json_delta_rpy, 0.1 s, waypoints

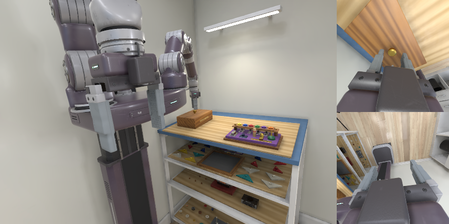R 330 -246 315, 0 0 -100, 0 -100 0, 94. L -114 621 131, 0 0 -100, 69 -72 0, 50. Base. Camera 551 -401 405, -66 72 -23, 75 65 -11

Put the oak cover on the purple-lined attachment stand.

{"right": {"position": {"x": -0.1, "y": 0.3, "z": 0.1}, "rotation": {"roll": 0.1, "pitch": 0.0, "yaw": 0.0}}, "left": {"position": {"x": -0.9, "y": -0.4, "z": -5.0}}, "base": {"forward": 0.0, "left": 0.5, "turn_left": 0.0}}
